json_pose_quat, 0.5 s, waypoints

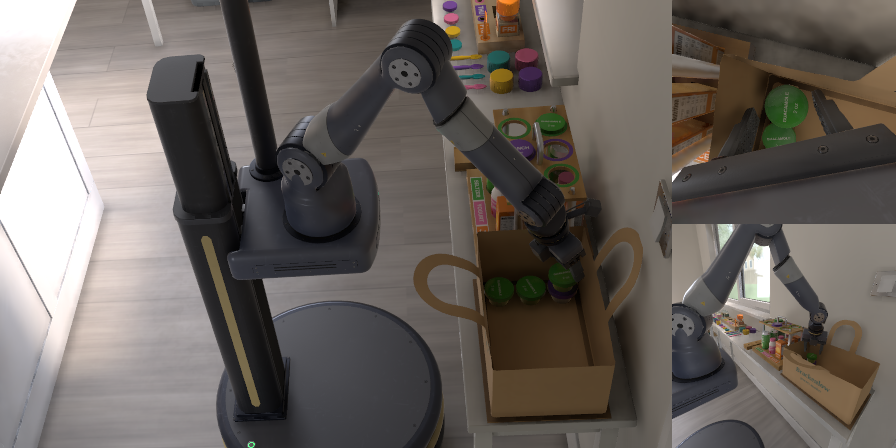R 534 -157 103, 29 17 -94, 50 -87 0, 66. Base. Camera 257 -1338 1468, -9 69 -72, 99 2 -11
{"arm": {"position": [0.534, -0.157, 0.103], "rotation": [0.047, -0.951, -0.255, -0.167], "gripper": 0.066}, "base": [0.000, 0.000, 0.000]}

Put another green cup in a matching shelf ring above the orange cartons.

{"arm": {"position": [0.534, -0.157, 0.077]}}
